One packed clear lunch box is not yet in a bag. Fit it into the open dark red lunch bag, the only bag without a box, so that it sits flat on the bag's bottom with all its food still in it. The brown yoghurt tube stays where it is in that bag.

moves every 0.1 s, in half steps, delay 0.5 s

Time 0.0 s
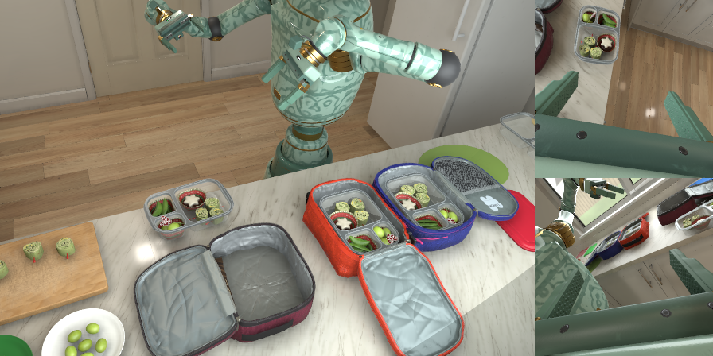C542 R444675609563506423426536443110e456705696 L511663513434573482464491593110e617639516

hold
L500498500
L496496495501498503500
L489492490503494508500
R502498501 L484486483505490512500
L476480477507486517500
L469476468511484523500e489516486
L465472464513482527500e487520482
L459466457513480531500e485520481
L456460450516478535500e485518481
L453456447520478540500e479518480
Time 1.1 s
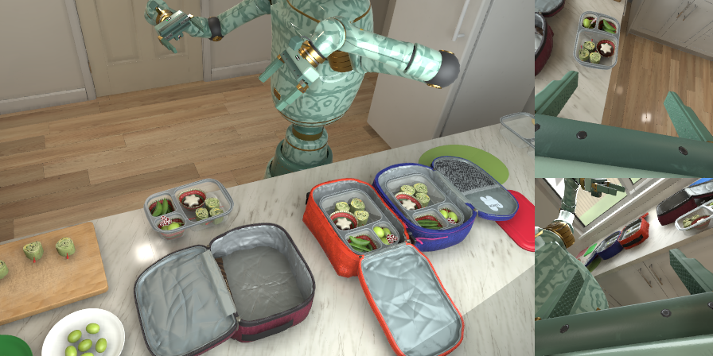C542 R444675609563506423426536443110e456705696 L508661510431569480460486590110e616640515

L451452446520478544500e473522477
L450450445521480547500
L448450444523484548500
L447450446525488549500
L444450451524492550500
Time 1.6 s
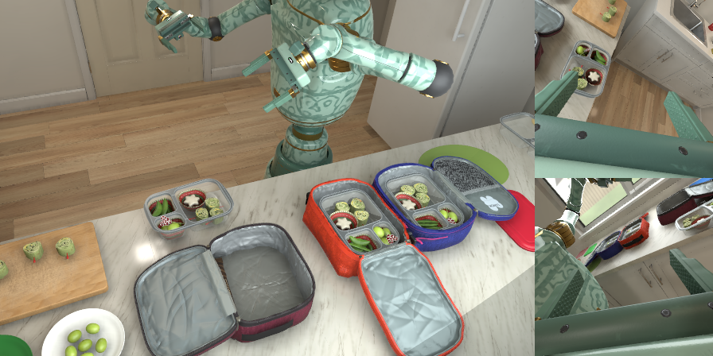C542 R444675609563506423426536443110e456705696 L498653499419553475452464580110e612644510

L444454460525498549500
L441458470524504546500
L439466482523512543500
L437476497521520538500
L434488511518526530500
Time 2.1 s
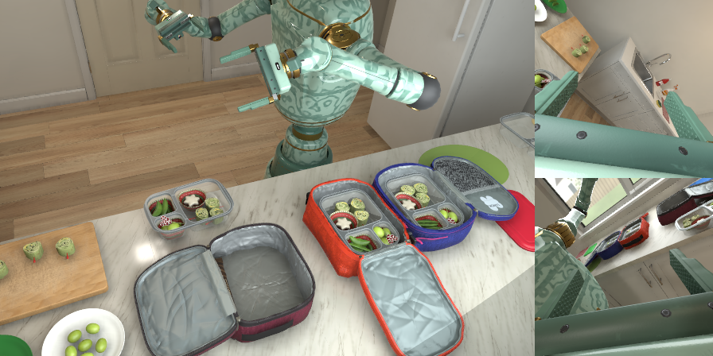C542 R444675609563506423426536443110e456705696 L482639482407518468466426558110e601651502

Re500500500 L430502527518532523500e438512482
L428518540517536511500
L428532553513540500500
L431554559513542488500e432504492
L433572565512542477500e431502494
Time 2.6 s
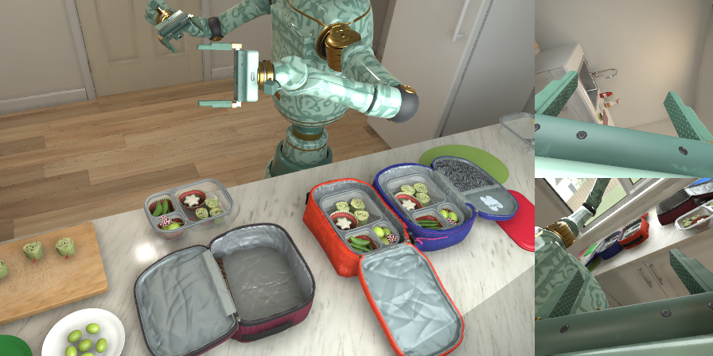C542 R444675609563507423426536443110e456705696 L465630477403487479504409541110e586657496

L438594565511540465500e434498498
L449604559508534454500e435492500
L459616549505528446500e437488504
L471620535502520438500e440484507
L484624519500510435500e444484509
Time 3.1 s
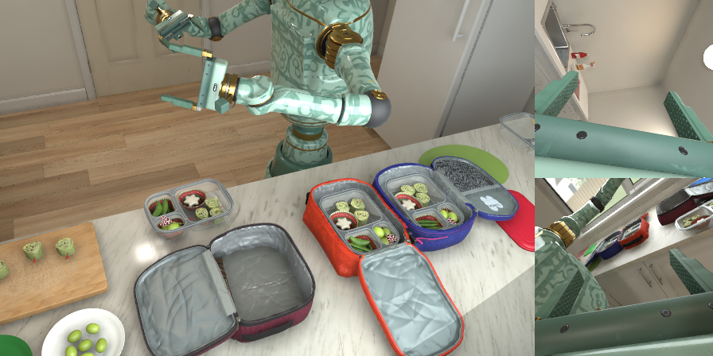C542 R444675609563506423426536443110e456705696 L447637488402483509518405524110e571658493

L494620499494498432500e443482511
L506612480491488430500e446480513
L514598464489480434500e452478516
L521584450484472438500e449480517
L527566439480466443500e457480518
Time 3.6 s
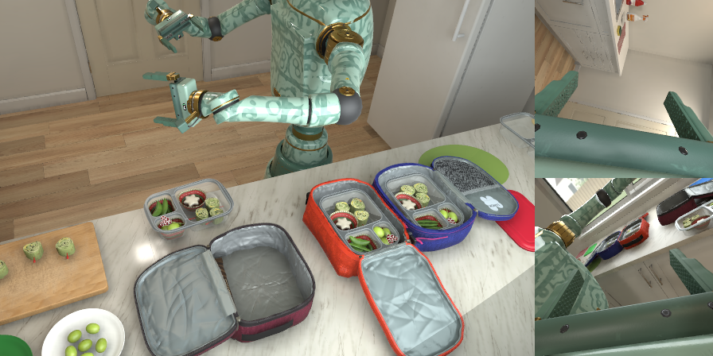C542 R444675609563506423426536443110e456705696 L433671503413530539474405515110e550655494

L530546432476460450500e457476518
L529530430474458458500e463476519
L529514430473458466500e464482518
L530502432473458470500e473486518
L528490436473460477500
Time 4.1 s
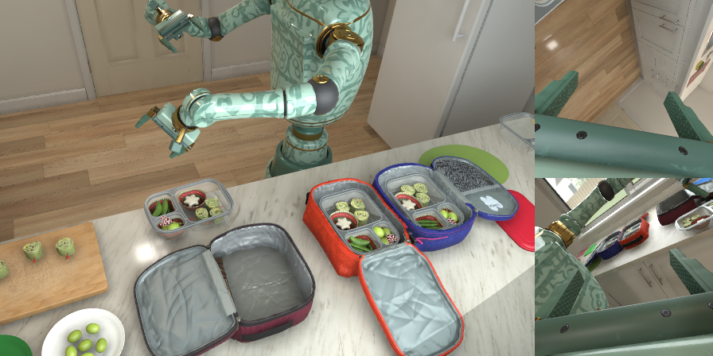C542 R444675609563506423426536443110e456705696 L436699494443579522421440511110e536650498

L524484445475464483500
L521480455475468487500
L519480463478474491500
Re500498500 L515480472483480494500e489496508
L511484479488484496500
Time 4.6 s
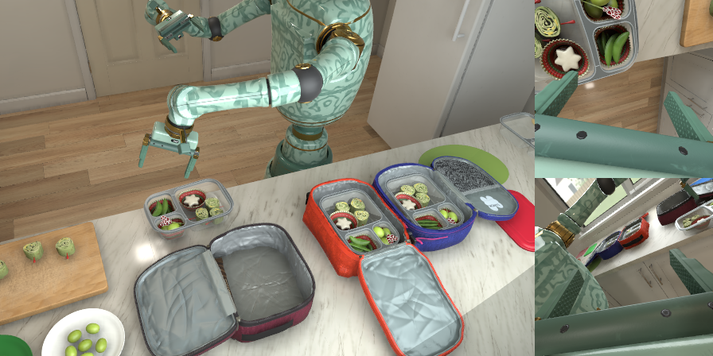C542 R444675609563506423426536443110e456705696 L444705475473595485405471485110e528645503

L506492488492490498500
L503496495
hold
L502498501500500500500
hold
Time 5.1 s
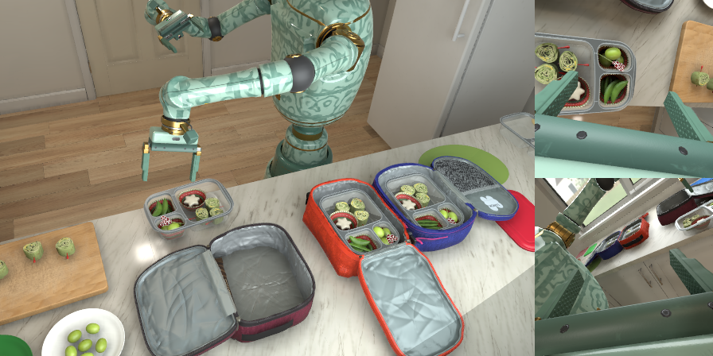C542 R444675609563506423426536443110e456705696 L449700465489592463409476467110e524642506

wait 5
L502510505497498496460
L503524511497496489460
L503538517494494481460
L503546520492494476460
L507550522490492470460
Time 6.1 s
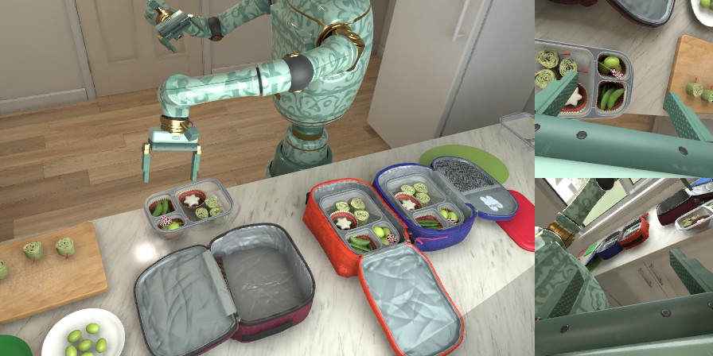C542 R444675609563506423426536443110e456705696 L450699463491591459410475464110e524642506

L507550522490490470482
L503550520491492478500
L503552517494496486500
L503550513e482544513
L500546509e491540504
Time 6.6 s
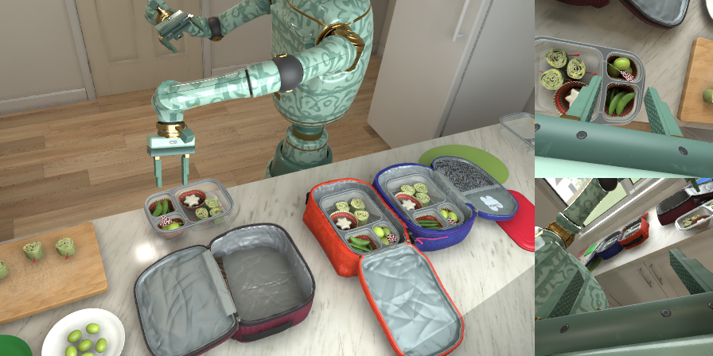C542 R444675609563506423426536443110e456705696 L451707466505589456409485461040e516645510

L501540503500500500500
L501534503
L499524502
L502516501
L502508501
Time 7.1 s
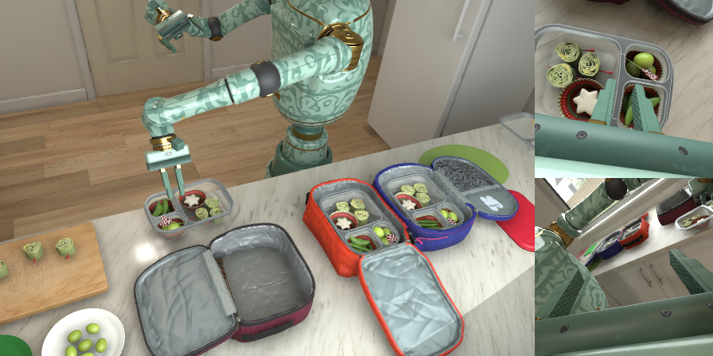C542 R444675609563506423426536443110e456705696 L451721471523584451410500456022e505657520

hold
hold
hold
hold
L500498500500500500478
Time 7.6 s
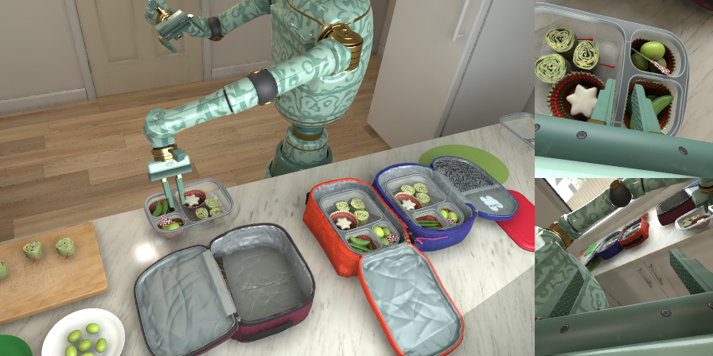C542 R444675609563506423426536443110e456705696 L452730471524584451410500456022e504663521

hold
hold
L502498501
hold
hold
L503472499
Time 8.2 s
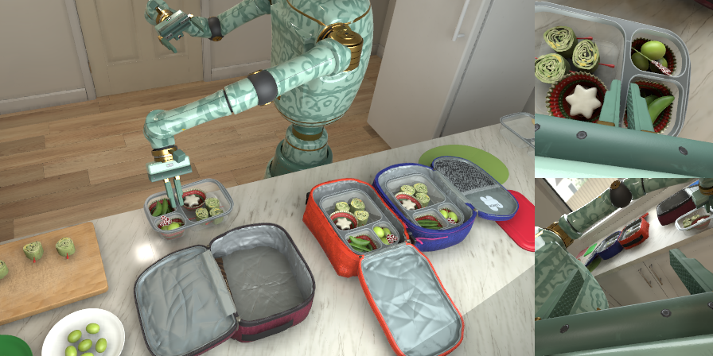C542 R444675609563506423426536443110e456705696 L451730471524584451410500456010e504664522

L505440496500502500500
L517412484500508500500
L535400471500520500500
L557404450501542498500
L576418435501562498500
L587450430501572498500
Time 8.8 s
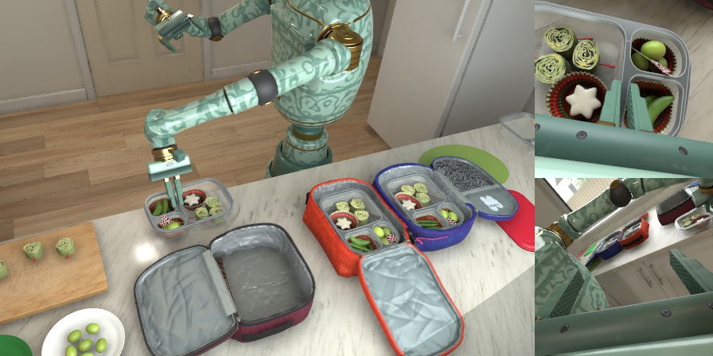C542 R444675609563506423426536443110e456705696 L451728471523584451410500456010e504662521

L591478432500576500500
L589494431500576500500
L591496428500576500500
L597496424500576500500
L597498424498574499500
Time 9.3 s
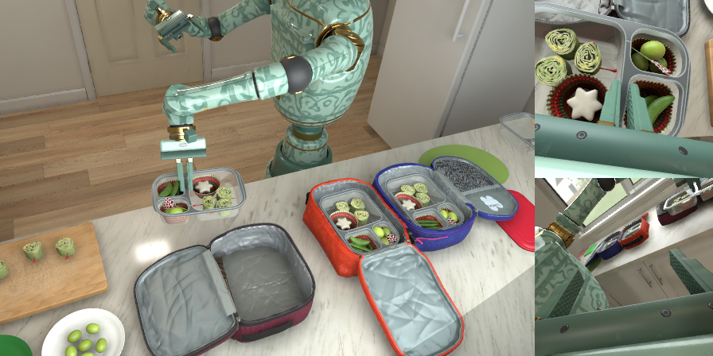C542 R444675609563506423426536443110e456705696 L465703459503584446400500494010e537641500

L590502429498570499500
L580504435498564499500
L565522448498552499500
L548550464498540499500
L527572478498526499500
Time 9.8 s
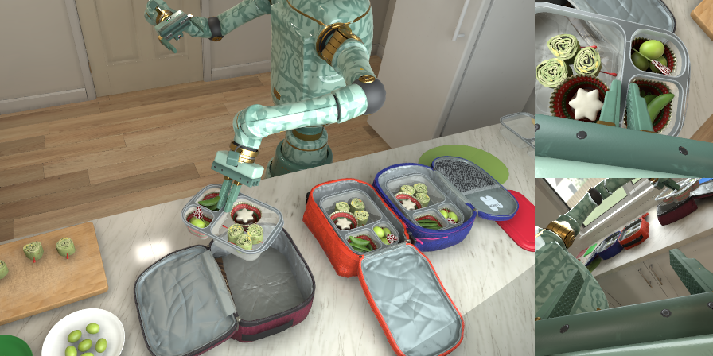C542 R444675609563506423426536443110e456705696 L491702439466584459422499562010e576652494

L509578491
L503574499
L500562504
L500546504
L500530504
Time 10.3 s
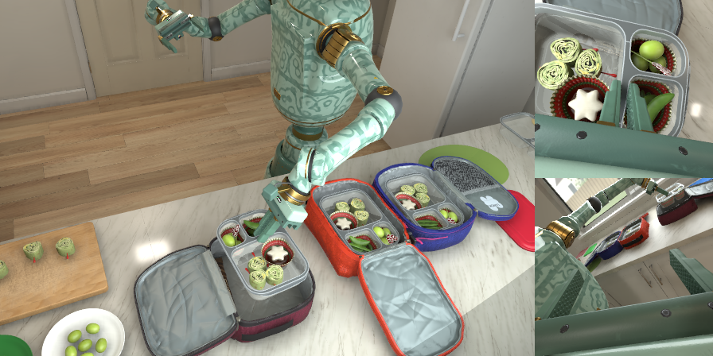C542 R444675609563506423426536443110e456705696 L509711425450584479461499592010e577656494

L501516503
hold
hold
L500498500500500500500
hold
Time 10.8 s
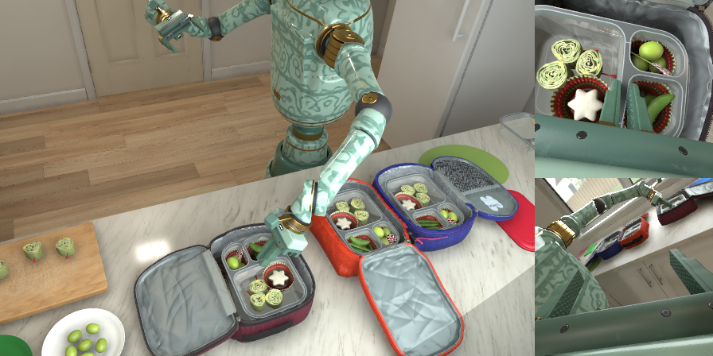C542 R444675609563507423426536443110e456705696 L510727424450584480463500593010e574659493

hold
hold
hold
L500500500500500500515
hold
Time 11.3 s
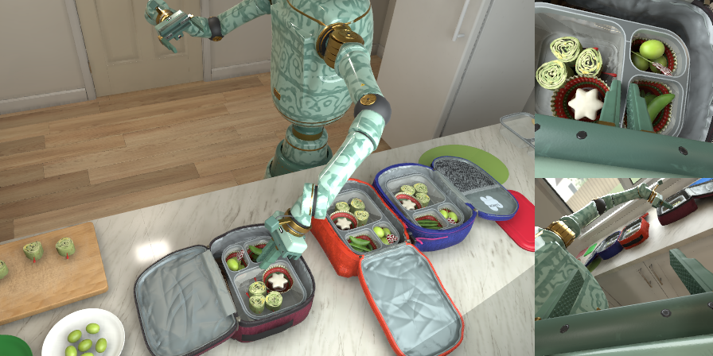C542 R444675609563506423426536443110e456705696 L510729424450584480463500593010e574660493

hold
hold
L503494504
L503482504502502501500
L505464503
L510444503500500500500
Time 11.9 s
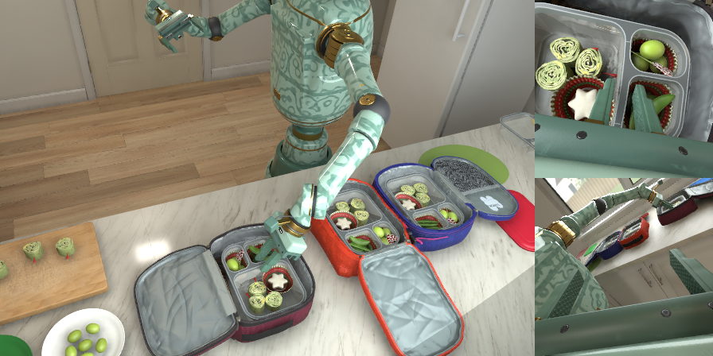C542 R444675609563506423426536443110e456705696 L509729424450584480463500593025e573660493

L519428507
L529418510
L538416513
L545424517
L544438516
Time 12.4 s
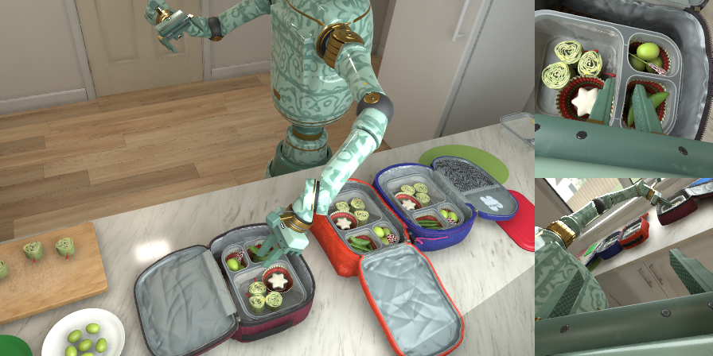C542 R444675609563506423426536443110e456705696 L511721424449584480464500593025e577658494

L534458513498500499500
L520476508
L509488505
hold
hold
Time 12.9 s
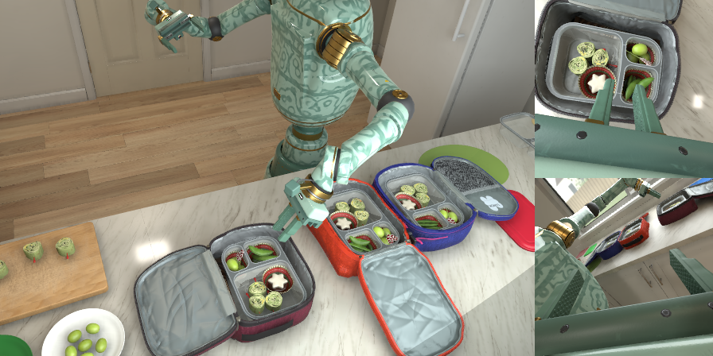C542 R444675609563506423426536443110e456705696 L521701428449584480463499593025e591659497

hold
hold
hold
hold
hold
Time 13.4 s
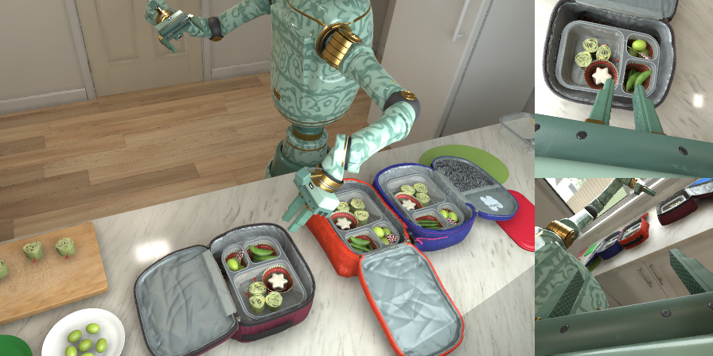C542 R444675609563506423426536443110e456705696 L523698429449584480463500593025e593660498

hold
hold
hold
hold
hold
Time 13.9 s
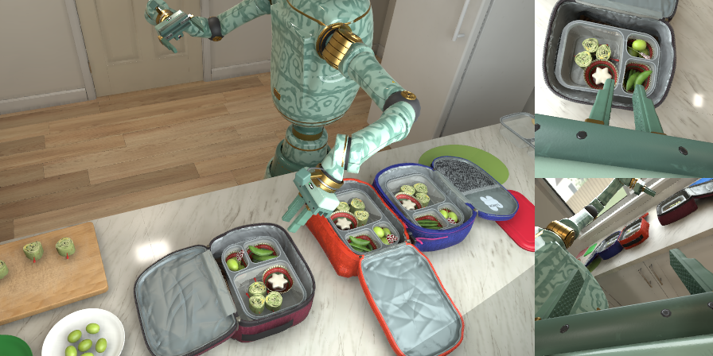C542 R444675609563506423426536443110e456705696 L523698429449584480464500593025e593660498

hold
hold
hold
hold
hold
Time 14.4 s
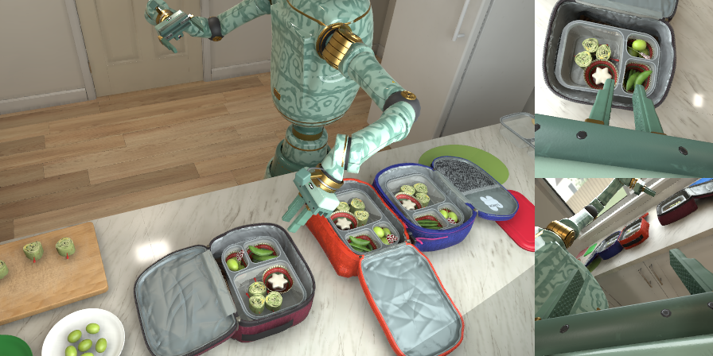C542 R444675609563506423426536443110e456705696 L523698429449584480464500593025e593660498

done
